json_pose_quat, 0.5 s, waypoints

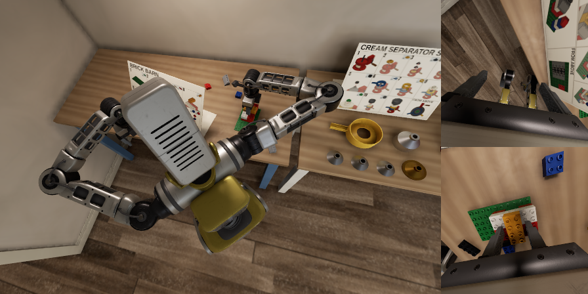R 254 -386 64, 0 0 -100, 55 -84 0, 46. L 386 120 168, 0 0 -100, 0 -100 0, 110. Base. Camera -174 -6 907, 37 -15 -92, -57 -82 -10
{"right": {"position": [0.254, -0.386, 0.064], "rotation": [0.001, 0.958, 0.287, 0.000], "gripper": 0.046}, "left": {"position": [0.386, 0.120, 0.168], "rotation": [0.000, -1.000, -0.001, 0.000], "gripper": 0.110}, "base": [0.000, 0.000, 0.000]}

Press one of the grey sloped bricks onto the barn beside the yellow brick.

{"right": {"position": [0.257, -0.386, 0.085], "rotation": [0.000, 0.958, 0.286, -0.001]}, "left": {"position": [0.386, 0.120, 0.169]}}
